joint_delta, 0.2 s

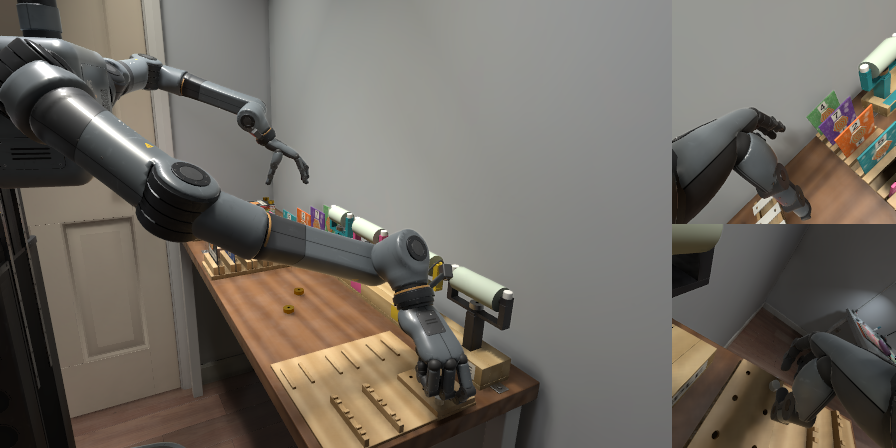R joints 43 42 -54 49 30 -75 109, 647 -482 32, 1 0 -100, 10 -100 0, 14, tips 17 26 108, 26 67 109, 6 44 75, -13 40 66. L joints 55 95 -70 100 -101 37 -150, 564 361 208, 0 0 -100, -100 -2 0, 96, tips 17 13 122, 29 -106 123, 6 -107 125, -18 -107 121. Torso joints 739. Base. Camera 325 -980 476, 28 92 -29, 96 -28 2

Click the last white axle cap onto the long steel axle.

R502488495477499514499501t500500500i501500500m500500499r500500500 B500500500
